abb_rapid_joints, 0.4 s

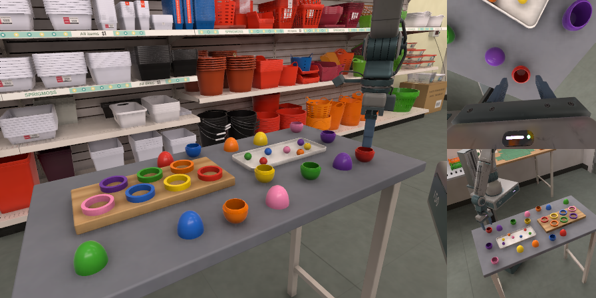R joints 25 34 -38 125 39 33 -92, 277 -338 64, -1 0 -100, -1 -100 0, 60. Torso joints 537. Base. Camera 291 424 304, 44 -82 -36, -89 -46 -4
MoveAbsJ [25.4,34.0,-37.9,125.4,38.6,33.0,-91.7], vmax, fine, tool0;
g_MoveTo 59.8;
Set_torso [536.8];
Set_base [0.0,0.0,0.0];

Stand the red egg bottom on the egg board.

MoveAbsJ [27.4,35.7,-35.3,125.5,40.7,30.8,-93.5], vmax, fine, tool0;
